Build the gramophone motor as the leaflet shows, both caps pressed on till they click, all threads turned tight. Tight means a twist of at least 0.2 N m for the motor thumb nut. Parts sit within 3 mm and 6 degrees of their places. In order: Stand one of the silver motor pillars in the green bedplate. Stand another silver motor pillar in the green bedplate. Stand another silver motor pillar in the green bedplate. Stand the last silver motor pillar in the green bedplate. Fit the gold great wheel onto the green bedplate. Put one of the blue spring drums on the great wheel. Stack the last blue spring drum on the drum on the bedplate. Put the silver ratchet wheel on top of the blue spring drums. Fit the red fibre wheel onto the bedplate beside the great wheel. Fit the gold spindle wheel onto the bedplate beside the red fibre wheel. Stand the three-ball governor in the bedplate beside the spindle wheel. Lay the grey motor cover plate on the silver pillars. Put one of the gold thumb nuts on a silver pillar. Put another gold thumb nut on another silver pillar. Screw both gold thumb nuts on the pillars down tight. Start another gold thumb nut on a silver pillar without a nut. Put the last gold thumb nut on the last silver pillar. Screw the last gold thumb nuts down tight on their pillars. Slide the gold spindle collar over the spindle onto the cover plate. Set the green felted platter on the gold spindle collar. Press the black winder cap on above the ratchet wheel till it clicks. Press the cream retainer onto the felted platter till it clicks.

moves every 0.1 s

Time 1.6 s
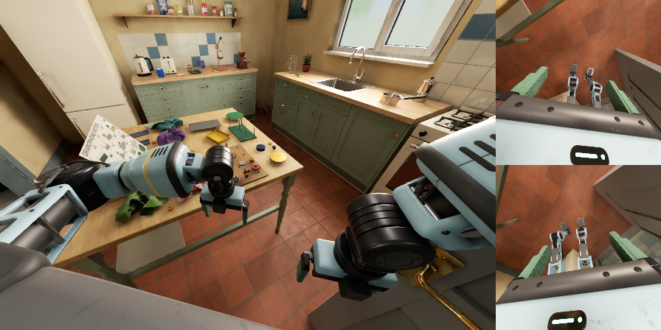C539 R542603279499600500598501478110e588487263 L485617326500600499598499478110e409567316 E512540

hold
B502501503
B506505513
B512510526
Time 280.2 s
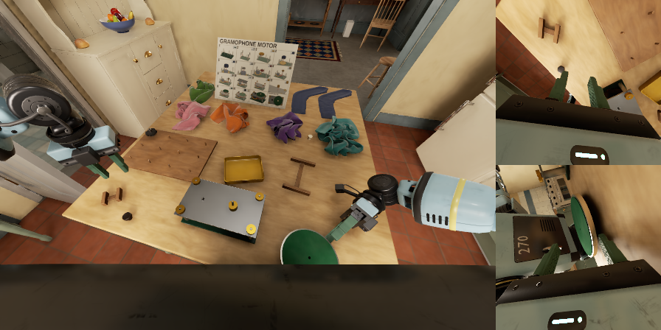C551 R557621282420526446522597515074e635560260 L410595320500600500591500542038e362538260 E500552

R489503492
R493501495
R497500498
hold
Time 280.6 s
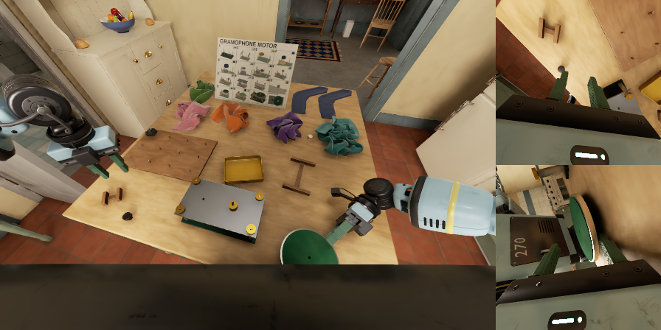C551 R553622280420526446522596515074e635561261 L410595320500600500591500542038e362538261 E500552

R500500500500500500460
R501500500500501500460
R500500500500500500460
R500499500500500500460
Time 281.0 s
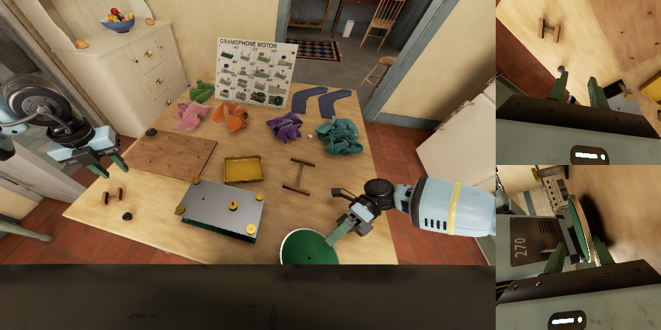C551 R554622280420526447522596515050e635561260 L410595320500600500591500542038e362538260 E500552

R500499501500500500460
R500500500500500500472
R500500500
hold
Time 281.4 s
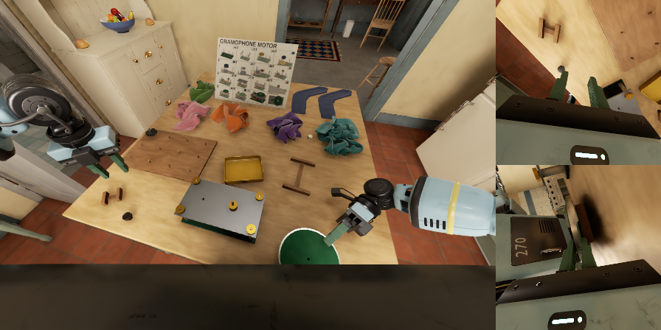C551 R553622280420526446521597514011e635561260 L410595320500600500591500542038e362538261 E500552

hold
hold
R501492502497500504500
R502484503493500509500
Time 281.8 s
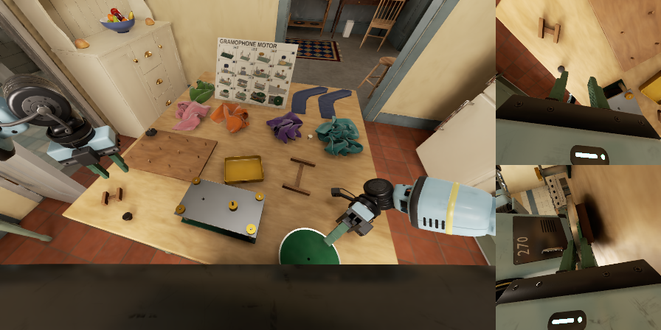C551 R554621280419523446519597512010e634561260 L410595320500600500591500542038e362538261 E500552

R501480504491500513500e497511500
R498479505491500514500e496516499
R494479507493501511500e497513499
R490478510495502507500e497507501
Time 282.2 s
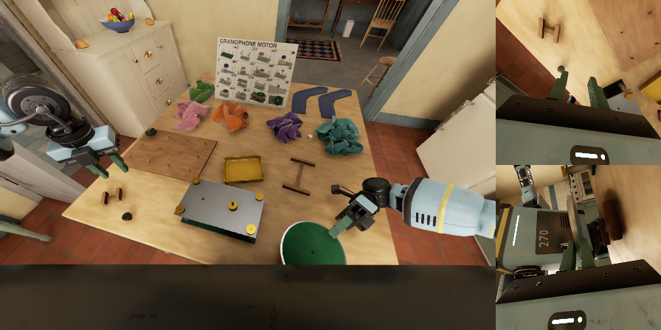C551 R553612282417503445502600502010e633566260 L410595320500600500591500542038e362538260 E500552

R481477515497502504500e495507504
R471476520499502502500e492508508
R466477521499503501500e490509511
R466477522499504501500e489507513
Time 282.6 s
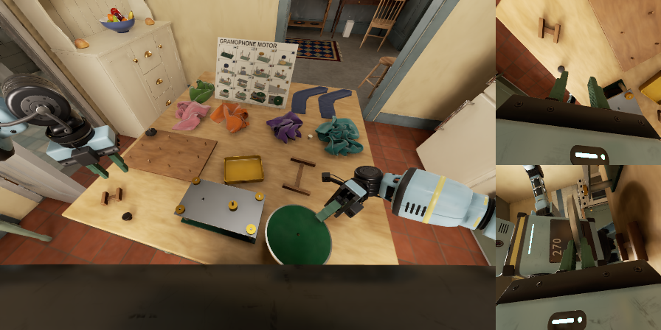C551 R542602290415499448499600500010e630569263 L410595320500600500591500542038e362538260 E500552

R471480519e489506513
R478484514499502501500e490507510
R488491508e494505504
hold
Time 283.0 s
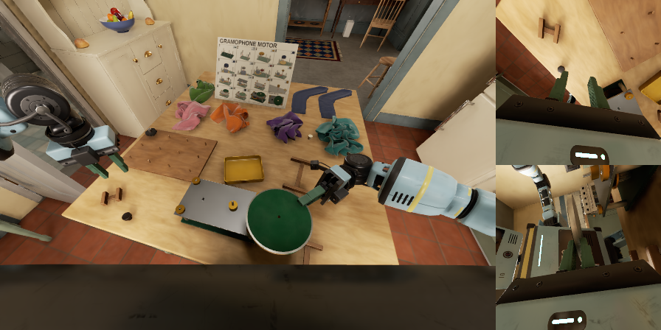C551 R533596297413499451499600499010e627571267 L410595320500600500591500542038e362538260 E500552

hold
R500500500
B501500501
B504502511
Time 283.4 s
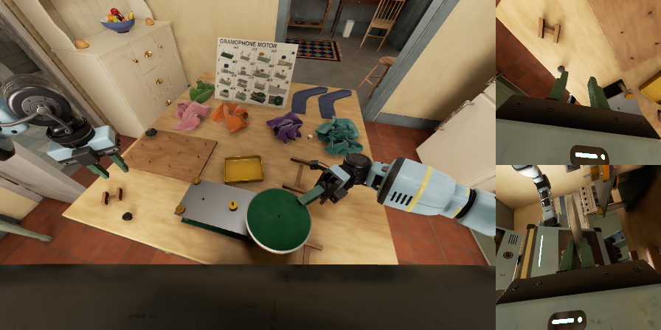C551 R533596297413499451499600499010e626571268 L410595320500600500591500542038e362538261 E500552

B510505527
B516509544
B520512555
B522512559
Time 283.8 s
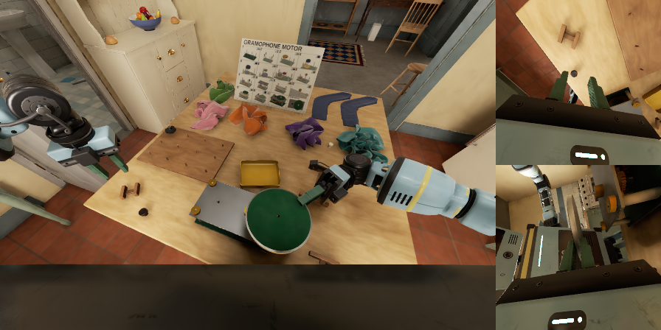C551 R532596297413499451499600499010e626571268 L410595320500600500591500543038e362538260 E500552

R499499499500500502500 B520511554
B515508542
B509505525
hold
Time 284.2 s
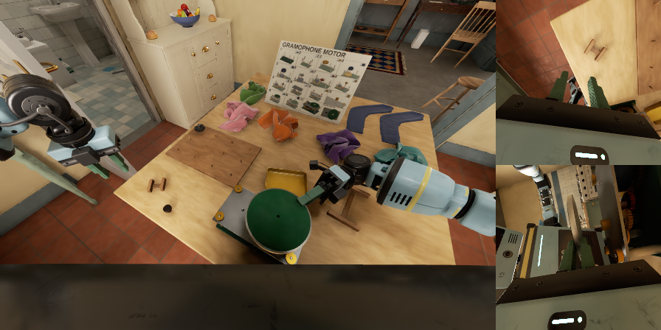C551 R533596297413498451498600499010e627571267 L411595320500600500591500542038e362538260 E500552

hold
hold
hold
R499499501
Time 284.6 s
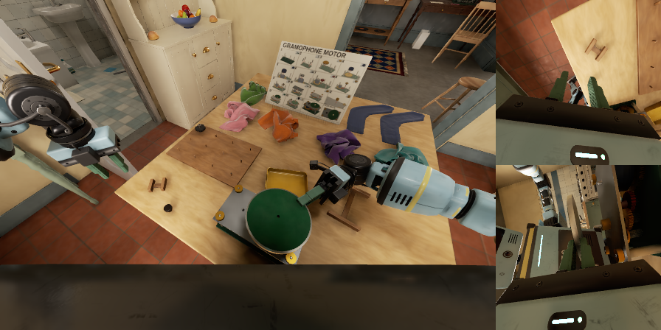C551 R532596297413498451498600500010e626571268 L410595320500600500591500542038e362538261 E500552

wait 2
R500499500499500501500
R500499500
hold
R500503500
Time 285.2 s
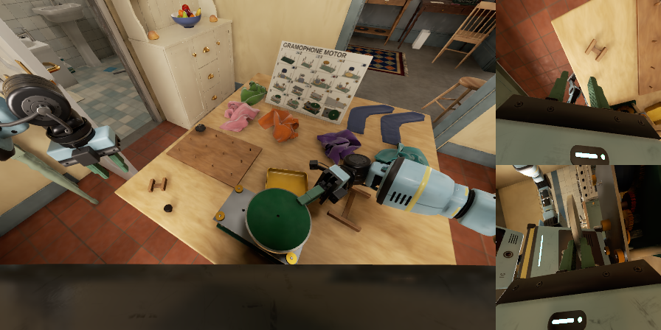C551 R532596297413498451499600499010e626572268 L410595320500600500591500542038e362538260 E500552

R500509499e497510497
R500511499e497513496
R500506500e498508497
hold
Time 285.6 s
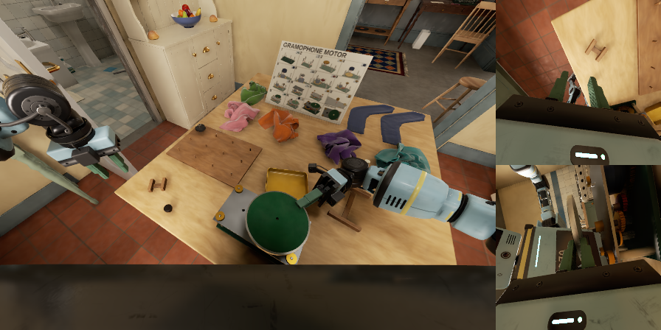C551 R532600297413498451499600499010e625575267 L410595320500600500591500542038e362538260 E500552

R500498500
hold
hold
hold
R500498499
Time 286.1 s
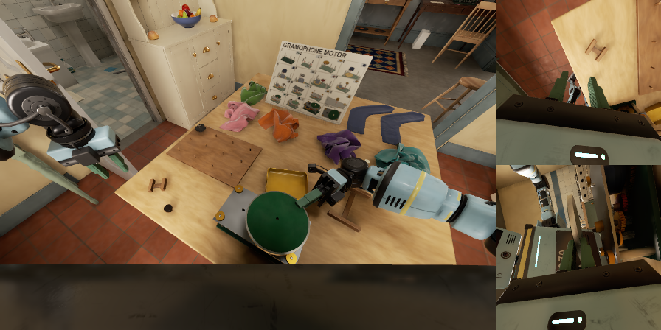C551 R533600297413498451499600499010e625575267 L410595320500600500591500542038e362538260 E500552

hold
hold
hold
R500505500500500501500e498507498
R500511500e496513496
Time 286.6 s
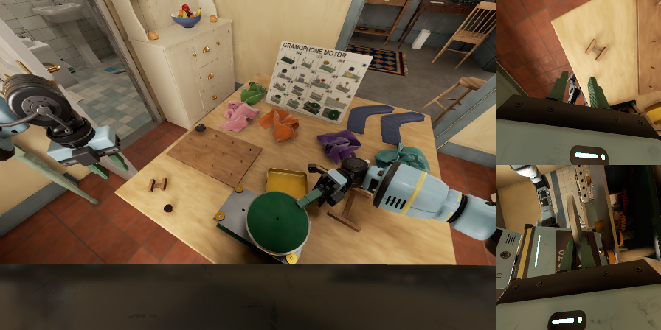C551 R533600297413499451499600500010e625576266 L410595320500600500591500542038e362538260 E500552

R499511500e495513496
R499507501e496509497
R500507500e497508497
R500508499e497509497
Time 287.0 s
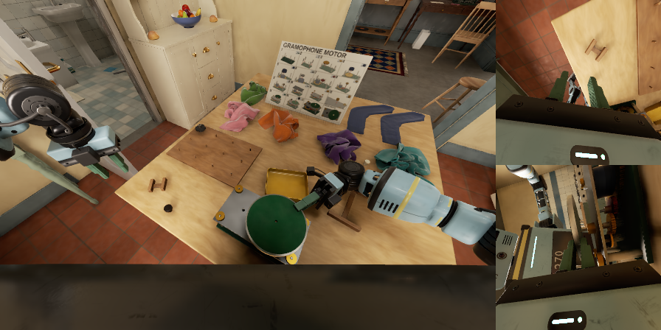C551 R533605297413499451499600500010e623580265 L410595320500600500591500542038e362538260 E500552

R500508500e496510497
R500509500e495510497
R500506500e497506498
Re499502499
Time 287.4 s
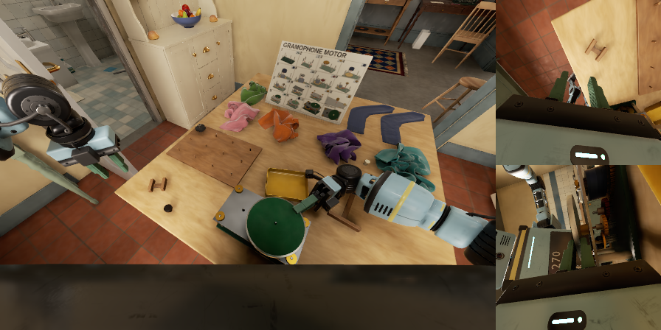C551 R533609297413499451499600500010e622584264 L410595320500600500591500542038e362538260 E500552

hold
hold
R499499500500500500510
R500499500500500500506
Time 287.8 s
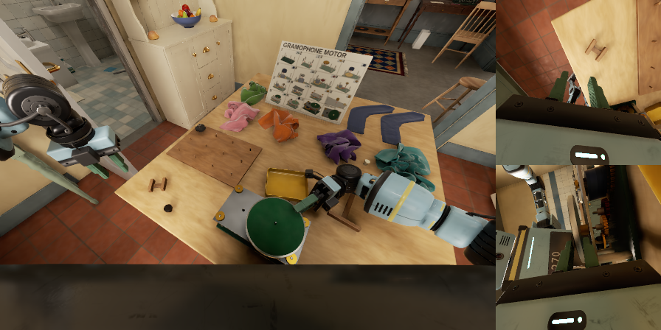C551 R532609297413499451499600500019e622583264 L410595320500600500591500542038e362538260 E500552

R500501500500500500500
R500501500
hold
hold
R509500505e500503497 L504490498
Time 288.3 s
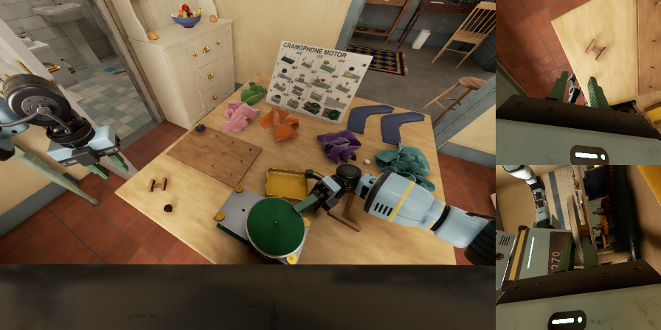C551 R532609297413499451499600500016e622583264 L410595320500600500591500542038e362538260 E500552

R518499510e499505496 L509485496
R520494511e500504496 L518503492500498500500
R517489510501500499500e501501497 L526528489500497500500
R518490511504498496500 L528541487500498500500
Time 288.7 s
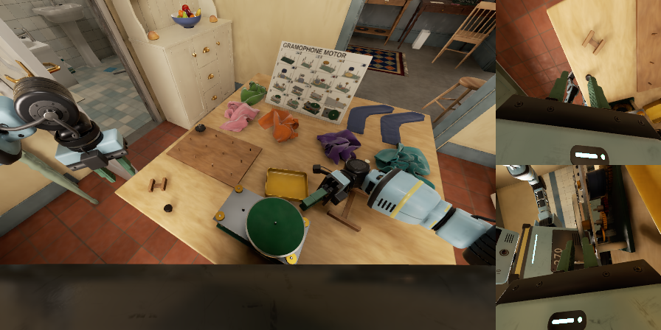C551 R540606301413500451500600500016e622585262 L418597317500600500589500545038e363538263 E500552

R521492513508497492503 L529542487500498500500
R524498515511496489500 L529543488500497500500
R526502516513495488504 L528541488
R528504517513495487500 L524536489501498500500
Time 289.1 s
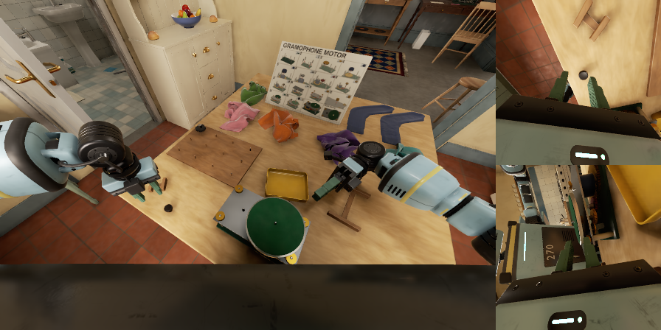C551 R551605307417520448514598516020e624579266 L430616311500600499588501548038e367545270 E500552

R529505518513496487500 L519528491
R529506519513495487500 L511516495500499499500
R530507519513495487503
R530508520513495487500 L500500500
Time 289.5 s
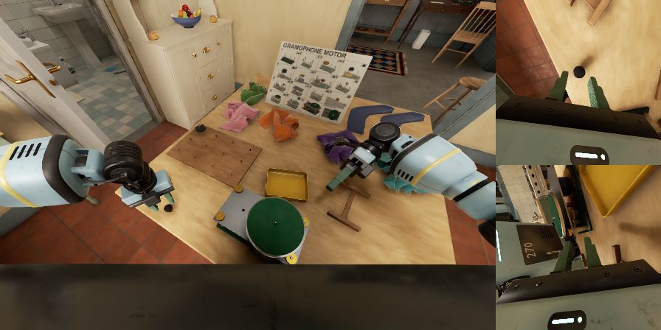C551 R564608315427546449531588535023e624573270 L435624309500600500587500549038e370549273 E500552

R531508521513495487500e500485510
R531507522513495487500e500485510 Le502497501
R532507522513496487503e499487508
R532508523513496487500e498488507
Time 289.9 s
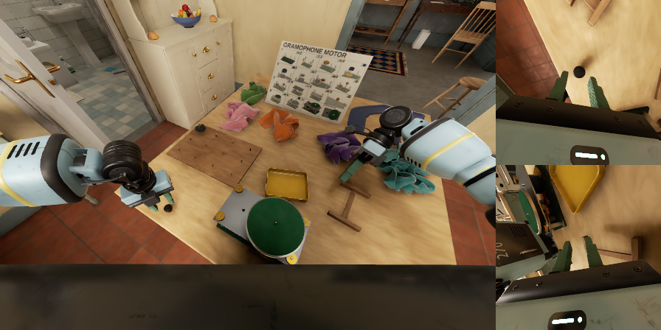C551 R578611324442568455544572554026e624567274 L435623309500600500587500549038e370548273 E500552

R533509523513495487500
R533508524513495487500
R533508525513495487503
R534508526513495487500
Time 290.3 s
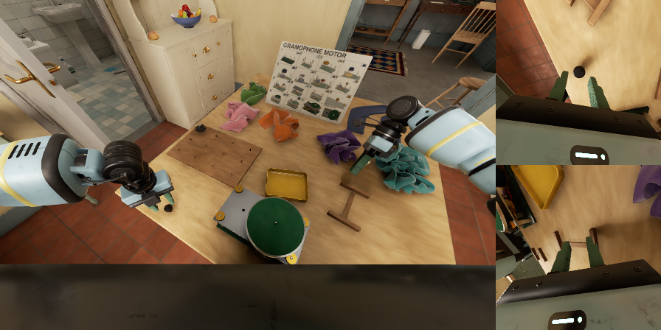C551 R592615335460585466551551569029e622563277 L435624309500600500587500549038e370548273 E500552

R534508526513495487500
R534509526513495487500
R533510527514496487503
R533510527514496487500
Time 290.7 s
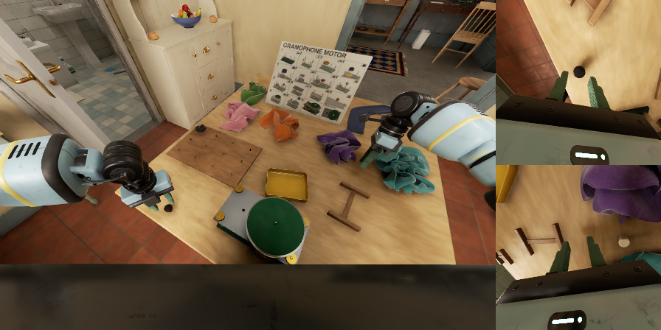C551 R608618346480596482554527580032e621560279 L435624309500600500587500549038e370548273 E500552

R534510527513495487500
R531510525512496488500
R525509522511497490500
R514506513507498494500
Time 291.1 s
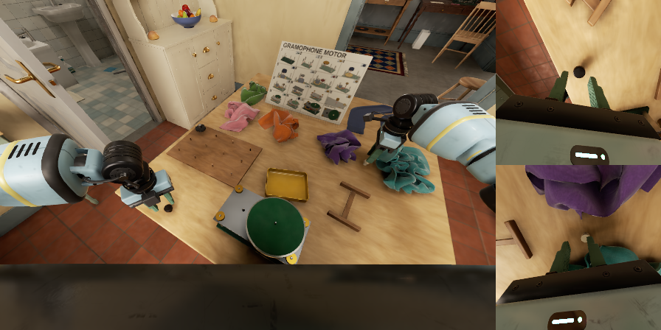C551 R621622356498600498552503586032e620560281 L435624309500600500587500549038e370548273 E500552

hold
R500500501
R500500500e501496501
hold
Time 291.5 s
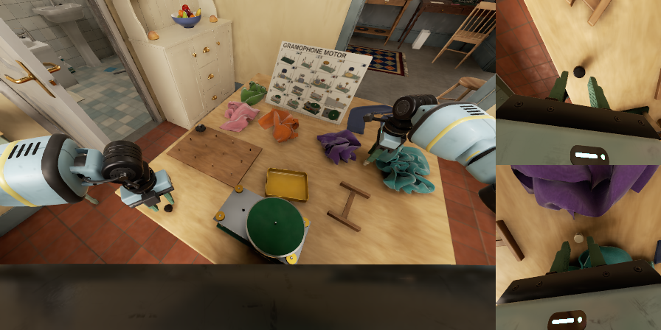C551 R622623357500600500551500586032e620560281 L435624309500600500587500549038e370548273 E500552

hold
R501509499 L501510501
R503518499 L501519502
R502521500 L501522501
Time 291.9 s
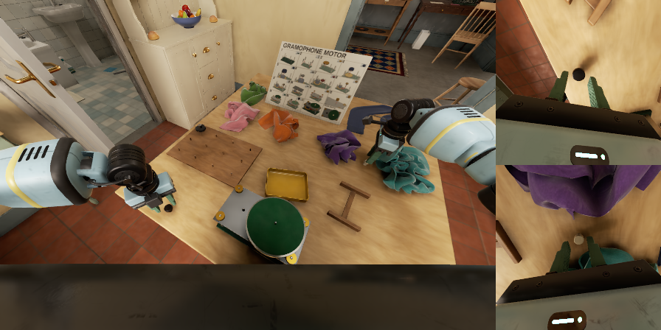C551 R623627357500600500551500586032e619561281 L436628309500600500587500549038e371550274 E500552

R501517500 L500518501
R500510499 L500511500
R500503500
hold
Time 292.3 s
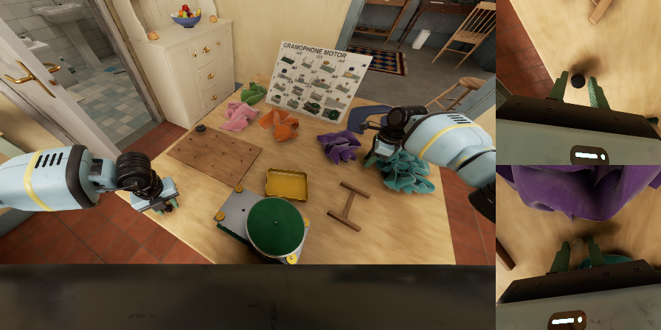C551 R623631357500600500551500586032e618563281 L436633309500600500587500549038e371552275 E500552

R500500500500499500468 L500500500500500500462
hold
R500500500500500500500
hold
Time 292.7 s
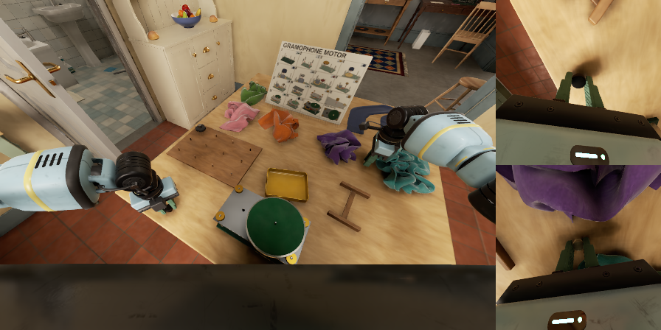C551 R623632357500600500551500586018e618563281 L436633309500600500587500549024e371552275 E500552

hold
hold
R500488500 L500488500
R499474499 L502475500
R495465492500497500500 L511466498500497500500
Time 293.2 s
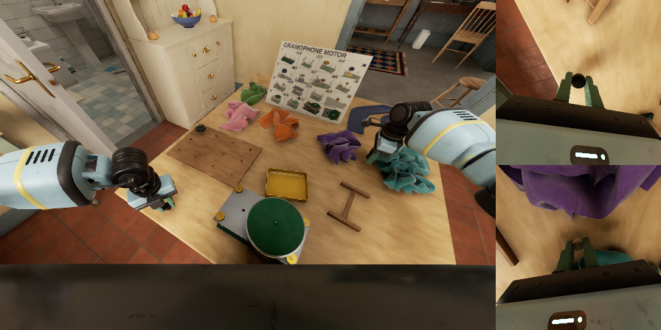C551 R623626357500600500551500586018e620561280 L436628309500600500587500549024e371550274 E500552

R489465484500493500500 L522465496500493500500
R483470476500488500500 L536471496500489500500e519489524
R477476469499484501500 L545480495500485500500e528492532
R475480465499483501500 L549484494500484500500
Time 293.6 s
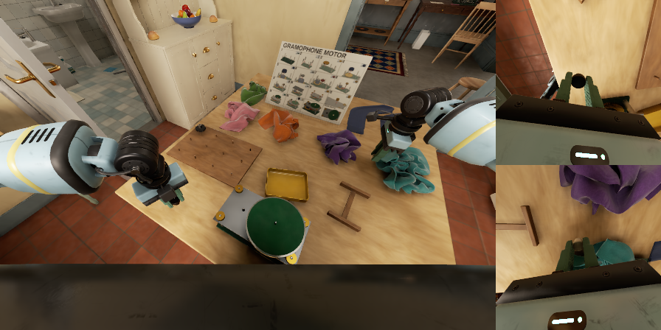C551 R616613347500600501536499593018e629556271 L450615307500600500578500563024e378546283 E500552

R474480464499482501500e518489478 L549485494500484500500
R473480464499482501500 L549485493500484500500
R473480464499482500500 L549485494500484500500
R474480465499482500500 L550485494500484499500e544494525
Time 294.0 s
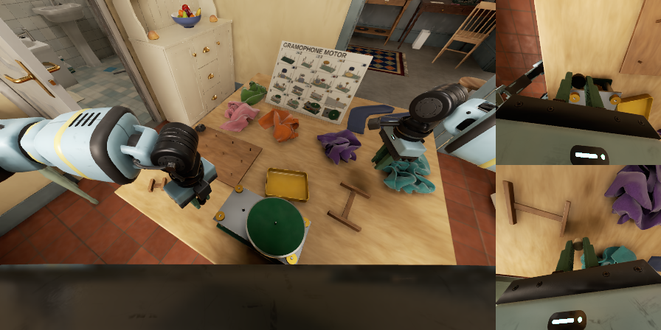C551 R604603332500600501510499600018e636552261 L472608304499600500561500579024e396544297 E500552

R474481465499482501500 L549485494500484499500e545492522
R476483468499484501500 L548485494501485499500
R480486473499487500500 L546489494500485500500
R488491485499492500500 L534500496500489500500
